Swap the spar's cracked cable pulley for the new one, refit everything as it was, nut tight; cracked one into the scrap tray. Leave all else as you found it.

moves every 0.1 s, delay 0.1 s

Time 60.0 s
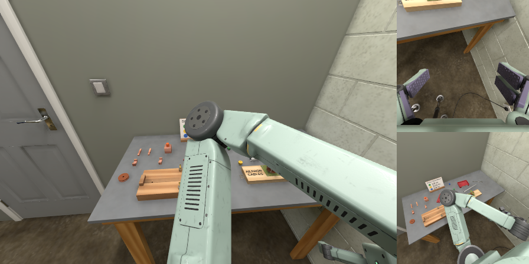C531 R575583276534582546593477472120e503540322

hold
R500497500
R500490500e500491500
R500482500e500482500
R500476500e500476500
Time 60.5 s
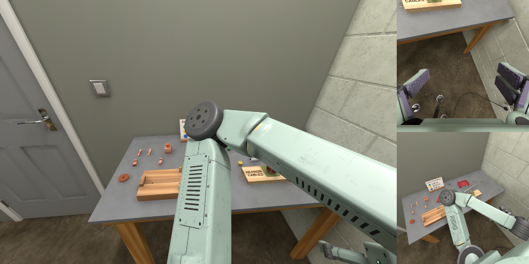C531 R575582276534582546593477472120e503540322

R500476500e500477500
R500477500e500477500
R500485500e500482501
hold
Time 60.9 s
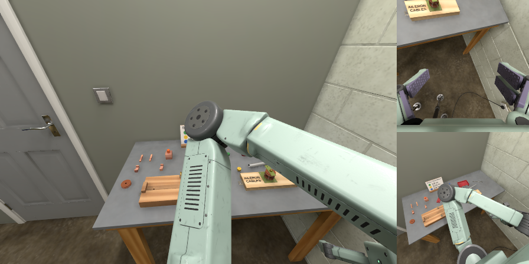C531 R575582276534582546593477472120e503540322

hold
hold
hold
hold
B500499500
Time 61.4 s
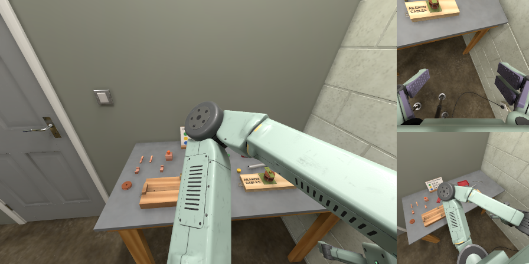C531 R575583276534582546593477472120e503540322

B502496500
B505489500
B508482500
B510475500
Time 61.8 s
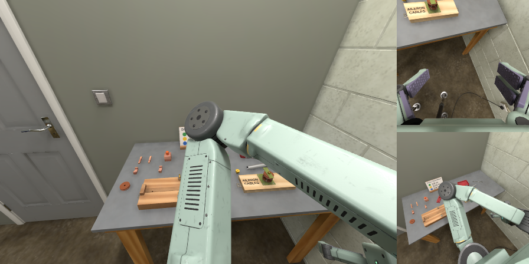C531 R575583276534582546593477472120e503540322

B512470500
B515466500
B517462500
B517460500
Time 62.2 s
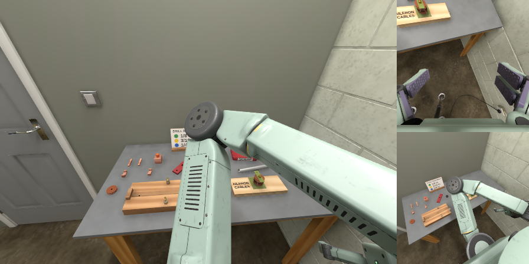C531 R575583276534582546593477472120e503540322

B517457500
B518458500
B518459500
B516463500
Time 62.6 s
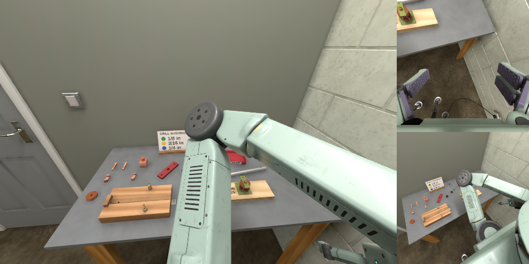C531 R575583276534582546593477472120e503540322

B514466500
B512472500
B510477500
B507483500
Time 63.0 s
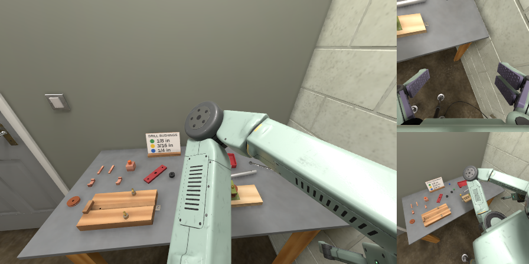C531 R575583276534582546593477472120e503540322

B504489500
hold
hold
hold
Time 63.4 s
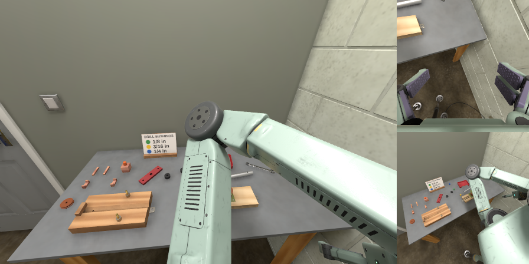C531 R575583276534582546593477472120e503540322

hold
hold
R501496512498505503460
R502493525496510506460
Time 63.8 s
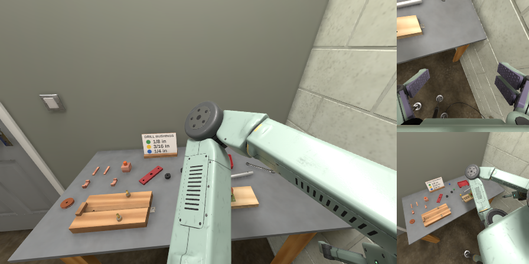C531 R575582278534583545593478470120e502542324

R503494541495515508460e463530514
R504496553495519510460e456527510
R505497561497522511460e457519504
R505498564499523511460e470518503
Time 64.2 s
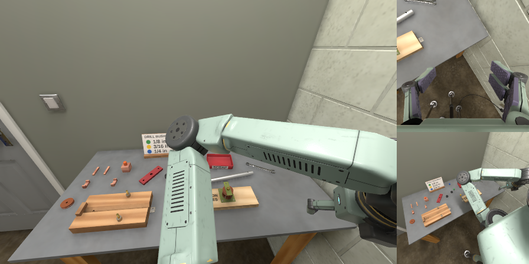C531 R576580298531590530584488448093e486553328

R505500565503523510460e480513501
R505500566508523510460e484500497
R505500566511522509460e490497497
R506499567513523508460e496502500
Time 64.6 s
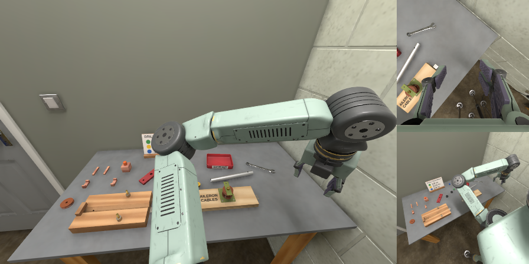C531 R578580326527592527564504423056e479555327

R506500565512522508500e501505502
R506500566512522509500e506506503
R506501565512522509500
R506506564511522509500
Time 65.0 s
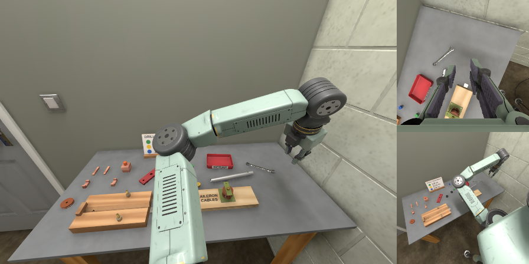C531 R580580353525591533535523409025e481558328

R506515562511523509500
R506526558509523510500
R505539547501523514500
R504551537492524518500
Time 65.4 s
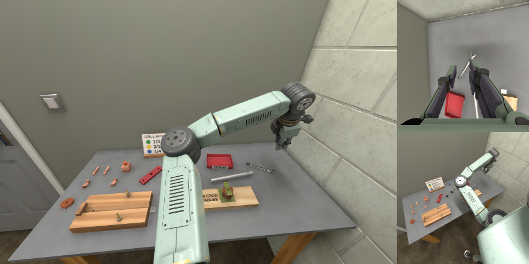C531 R581591377521592532500533406025e487563331

R503558524486524519500
R502559514485523517500
R502552506486520513500
R501543501487516510500
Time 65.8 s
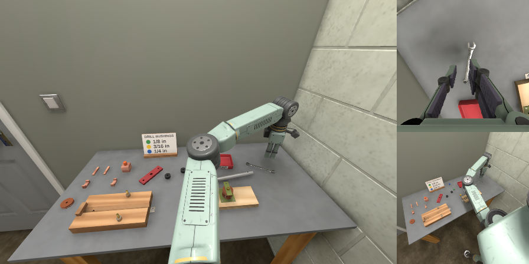C531 R582615385505600507464508407025e504570332

R500523499493509506500
R501507499498504502500
hold
hold
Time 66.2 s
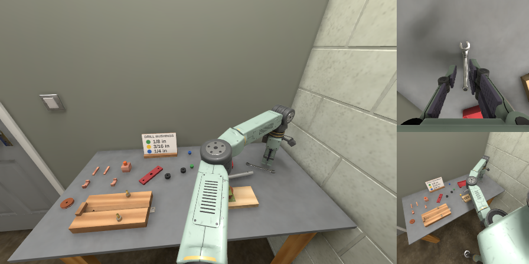C531 R582620385500600500456500410025e510573332

R498510499500499500500
R496519498
R496524498500499500500
R498522498
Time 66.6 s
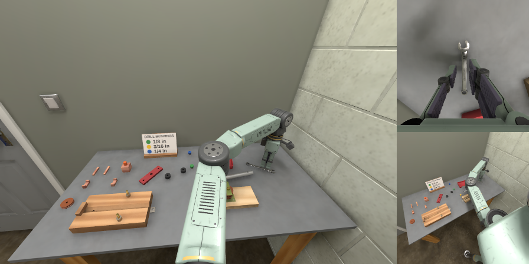C531 R581627384500600500456500410025e507576332

R498518499500499500500
R499513500
R500508500
R500506500
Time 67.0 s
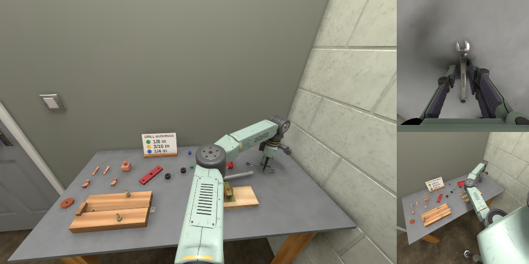C531 R580632384500600500457500410025e506579333

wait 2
R500504500
R500502500500500500490
R500502500500500500490
R500502500500500500490
R500501500500500500478
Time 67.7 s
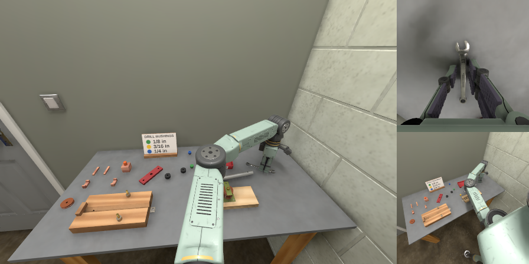C531 R580632384500600500457500410018e506579333

R500501500
hold
hold
hold
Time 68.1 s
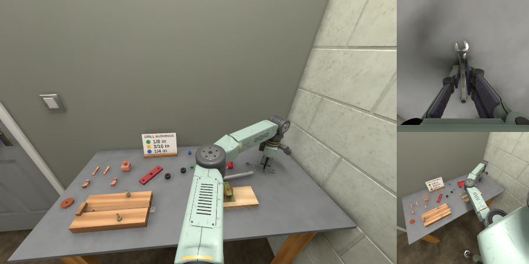C531 R580632384500600500457500410012e506579333

hold
hold
hold
hold
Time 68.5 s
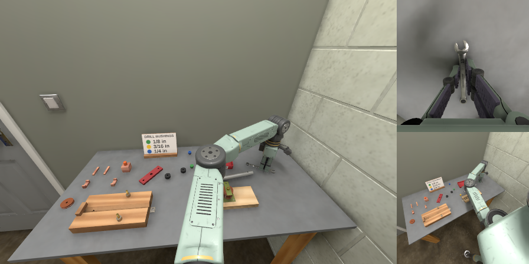C531 R580632384500600500457500410011e506579333

R500491500
R500481500
R500472500501499499500e501490500
R500470500503498498500
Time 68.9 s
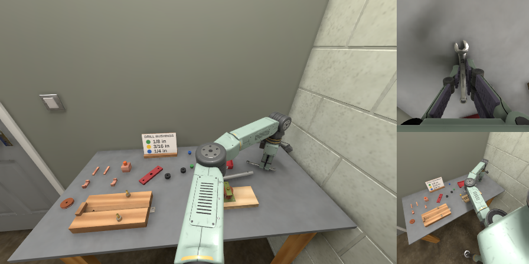C531 R580625384500600500458501409011e506576333

R497466499508495496500
R493461496512493493500
R486460491513491490500
R480464486513490490500
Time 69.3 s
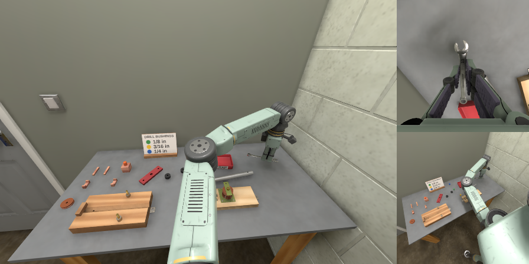C531 R577610382509598516467518407011e493570332

R473472481513490490500
R467478477512491490500
R462485474509490492500
R458490472505489494500e449503484
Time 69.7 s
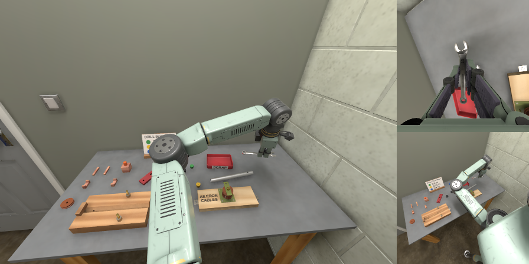C531 R564600373518592535484538409011e469567327

R456495469501489497500
R455499469498489498500
R454501468496488499500
R454501468495488500500
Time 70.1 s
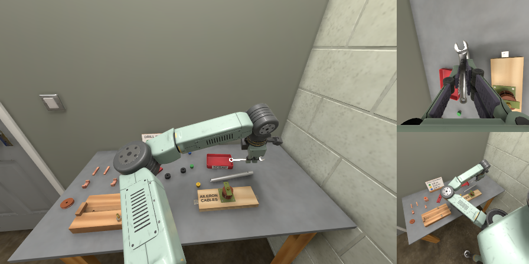C531 R546599359516591539501539408011e450568319

R457501469492489502500
R458502470488490503500e475491479
R459504471484490504500e477486478
R461505472483489505500e478480476
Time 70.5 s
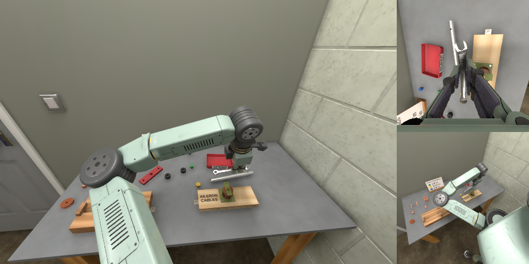C531 R528600346509596527514526404011e438565310

R461508471483489505500e479480474
R463512473484490504500e479491476
R471518479485491503500
R481521486488493502500
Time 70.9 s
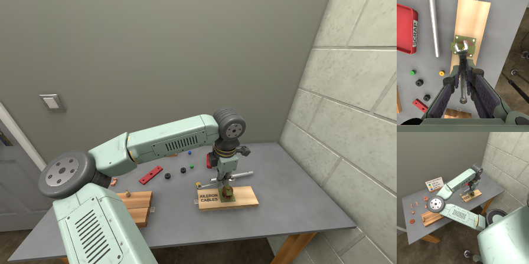C531 R514604335501600507528506404011e430561300

R491515494493496501500
R497506498
hold
hold
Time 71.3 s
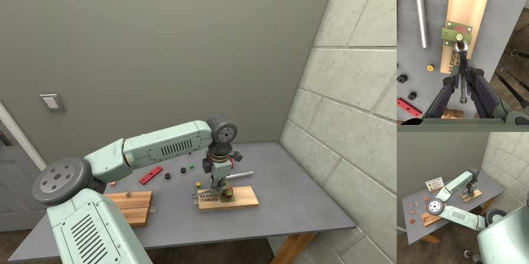C531 R511608333500600500531500405011e429563299

R500505500
R500511500
R500514500
R500513500
R500508500
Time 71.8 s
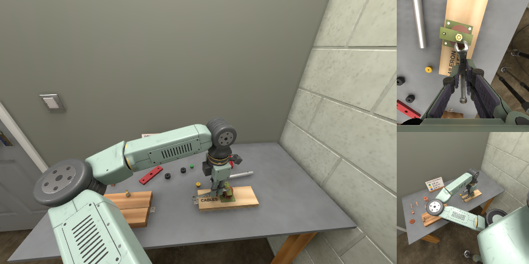C531 R511613333500600500531500405011e428566300

hold
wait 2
R501500500
R502500501499501500500
R503500502
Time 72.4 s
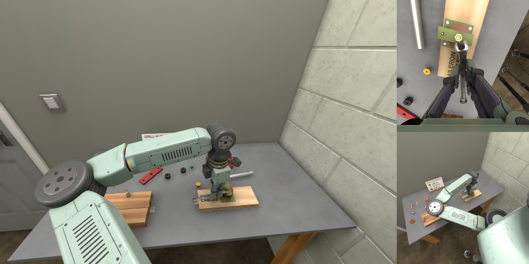C531 R512614333500600500531500405011e429566300

R502500502
R502500502
hold
R501500502
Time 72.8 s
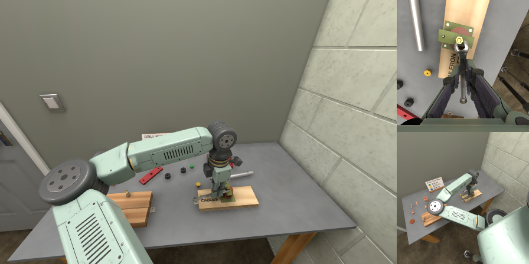C531 R512614334500600500530500405011e429566301

R502499502
R504499503
R505500503
hold
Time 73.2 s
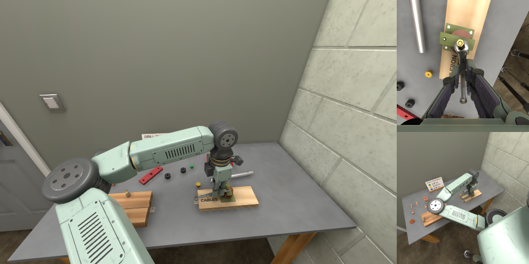C531 R514614335500600500530499405011e431566302

hold
hold
R502500497501492500500
R504500494500483500500
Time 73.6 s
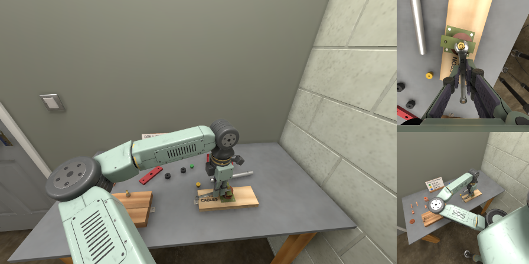C531 R514614335500600500531500405011e431565302

R504499493500479500500
R505499493500479500500
R505499493500479500500
R506499494500479500500
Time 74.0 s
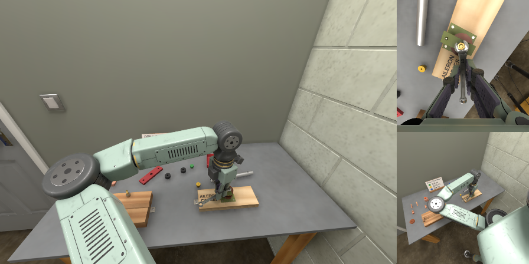C531 R516614333500600500557500418011e432561302

R506499494500479500500
R507499494500479500500
R507499495500479500500
R507499496500479499500
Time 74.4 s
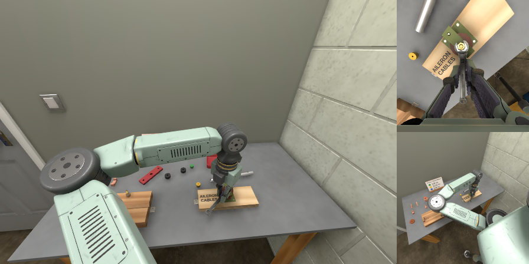C531 R519614330499600500579501438011e434557302

R507500496500480499500
R508500497500480500500
R508500497500481500500
R507500498500482499500
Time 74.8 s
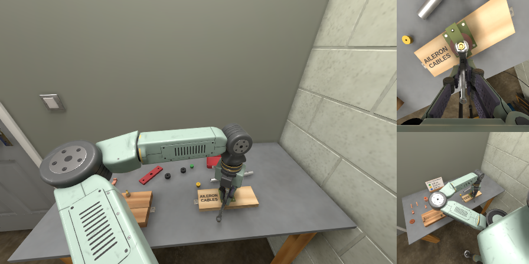C531 R522614329499600500593501464011e436553303

R505500499500488499500
hold
hold
hold
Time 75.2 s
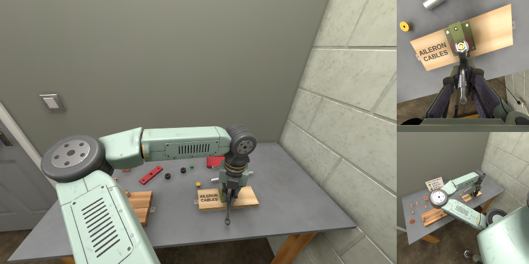C531 R523614328500600500598500478011e437551303

R499500500500502500500
R499499499500504500500
R499498495
R500496490
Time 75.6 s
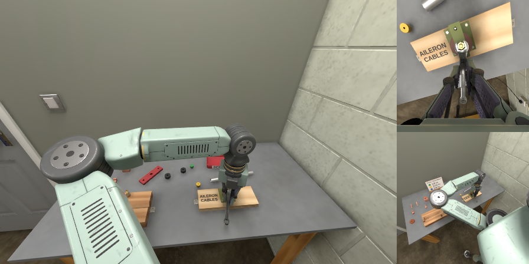C531 R523614328500600500597500475011e436551302

R499491492
R496486497
R483487504499497500500e488502489
R468490510499494500500
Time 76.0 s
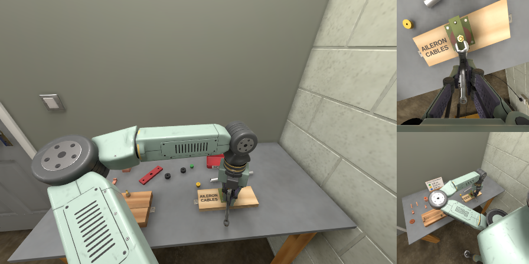C531 R520609326500600500597500476011e434551299

R456494515500492500500
R449497517500491500500
R445500517500491501500
R447504516500491501500
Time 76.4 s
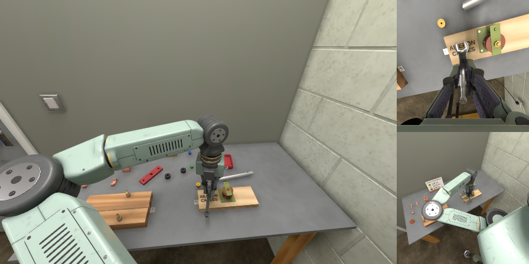C531 R500608333501600499599499488011e422555286

R450512516501491501500
R453521516500491501500
R464532512500491501500
R477538508500492500500
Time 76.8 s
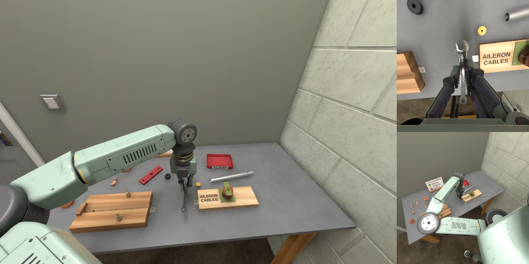C531 R481616338500600499600500501011e416560276

R490535503501495500500e494519496
R497527501e497515500
R500520500e499511502
R500516500
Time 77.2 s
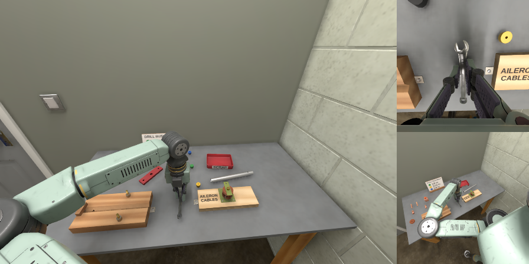C531 R478629339500600500600500506011e414567275

R500511500
R500506500
hold
hold
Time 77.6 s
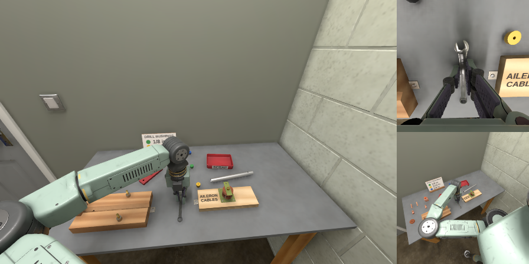C531 R478632339500600500600500506011e414568275

hold
R500500500500499501513
hold
R500500500500500500500
hold
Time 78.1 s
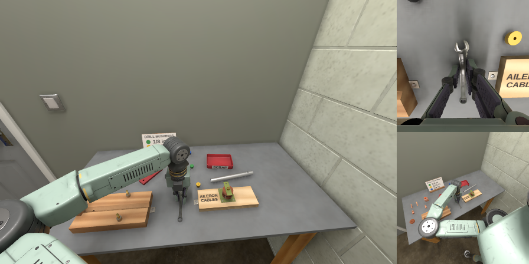C531 R478632339499600500600501506021e414568276

hold
hold
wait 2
R501491500
R501481500500501500500
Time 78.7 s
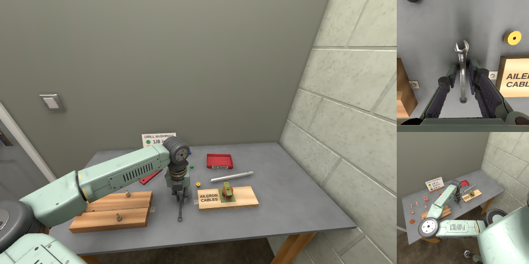C531 R478631339500600500600500506024e414568275

R500474500500505500500
R500474500500513500495
R502474500500529500500
R505476500500543500500
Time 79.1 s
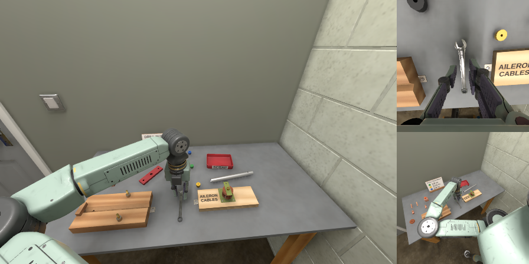C531 R478621339500600500600500492023e414564275

R509478500500550500500
R513480500499553500500
R517483501500554501500e508495515
R519486501500553500500e509491514
